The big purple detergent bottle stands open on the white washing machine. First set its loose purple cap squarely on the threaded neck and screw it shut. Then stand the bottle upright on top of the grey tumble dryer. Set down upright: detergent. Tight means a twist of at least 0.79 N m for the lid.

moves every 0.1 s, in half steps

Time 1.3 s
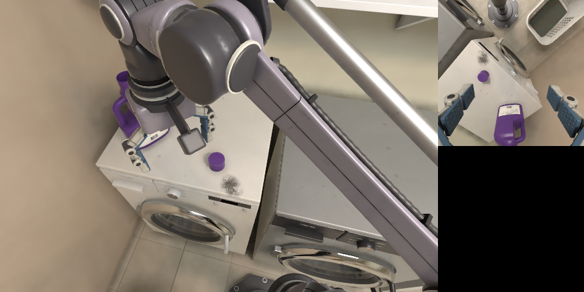C555 R484587306499600500414499449106

R500500500500500500484
R492504514503500501500
R481508535508498505500
R466516562514496510500
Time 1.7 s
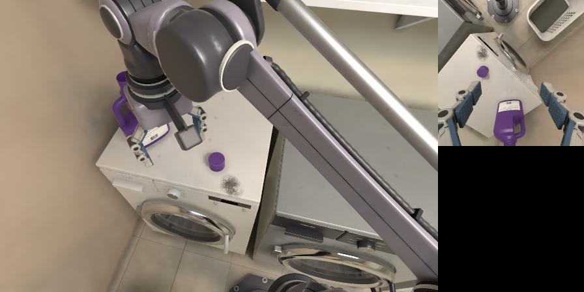C555 R481588311496600504414499448090

R451522587521494511500
R443526600524494512500
R440526603525494514500
R440524603525494516500
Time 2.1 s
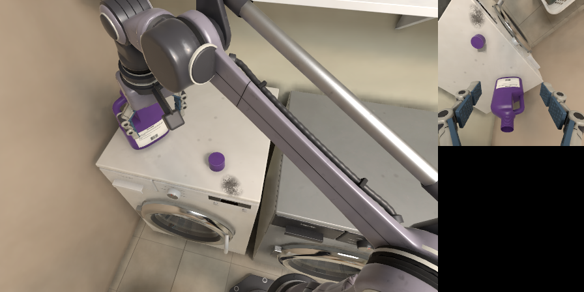C555 R469594332486597520417499445090

R440524603525494516500
R440524603525494516500
R441524605525494516500
R439526606526494518500
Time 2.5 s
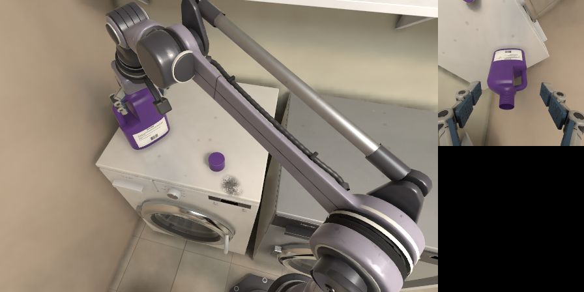C555 R456599354474590535419500441090

R440526603526494518500
R442524601523494517500
R444522596523494517500
R452518582520496514500
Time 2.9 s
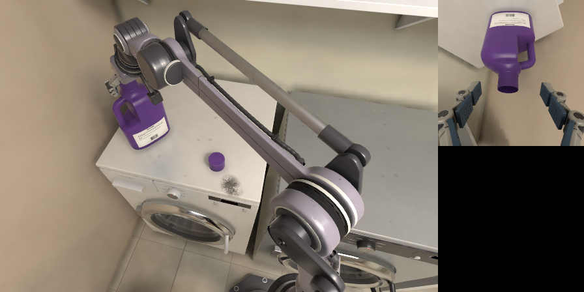C555 R443604375462579548422500438090

R464514563515496511500
R477508536509498507500
R490504514
hold
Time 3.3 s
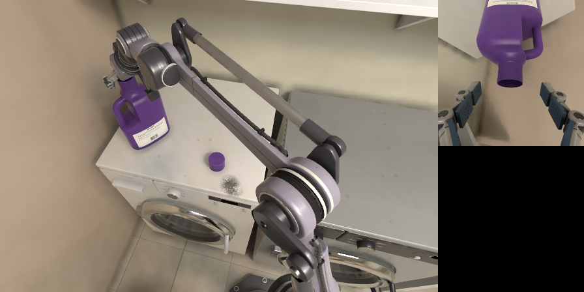C555 R439606382458575552422500437090

hold
R500500500500500500490
R495510508
R486522520
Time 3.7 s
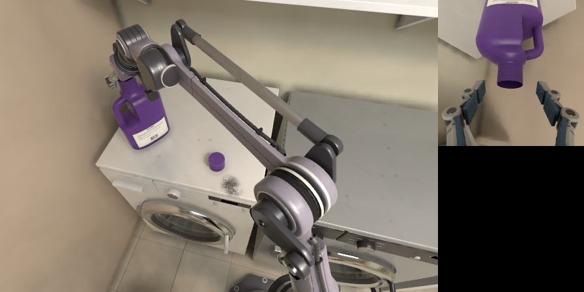C555 R438607383458574552422500437080

R477534530
R475540535501498502500
R478536532
R483526523
